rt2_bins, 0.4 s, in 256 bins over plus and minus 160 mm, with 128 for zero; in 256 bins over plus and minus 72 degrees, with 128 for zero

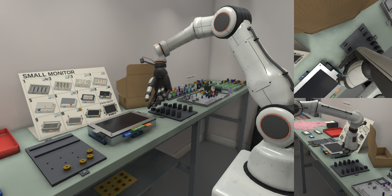R 618 -37 95, -19 80 -58, 1 -59 -81, 25, tips 21 40 179, 34 96 182, 8 77 171, -14 57 94, -30 55 85. Base. Camera 30 610 339, 66 -71 -25, -73 -68 -2

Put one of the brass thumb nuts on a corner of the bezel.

0 128 128 128 128 128 128 68 129 97 124 120 155 122 129 124 87 128 128 128 128 128 128 128 128 128
